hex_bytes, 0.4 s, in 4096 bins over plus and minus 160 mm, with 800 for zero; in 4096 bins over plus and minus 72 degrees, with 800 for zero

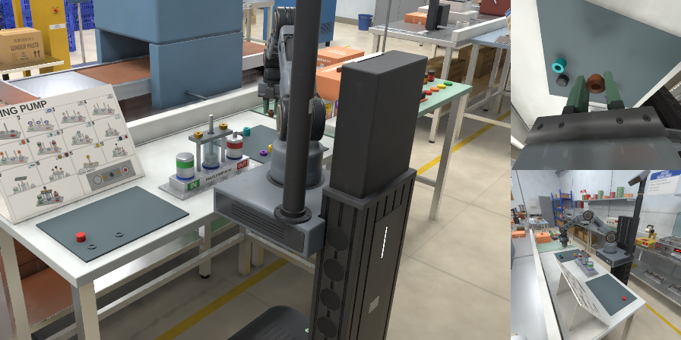R 81 619 1835, 0 100 1, 96 1 -27, 27. Base. Camera 730, 2 43 90, 100 -4 0

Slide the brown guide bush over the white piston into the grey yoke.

3E16F24188017F8859CE8800800800
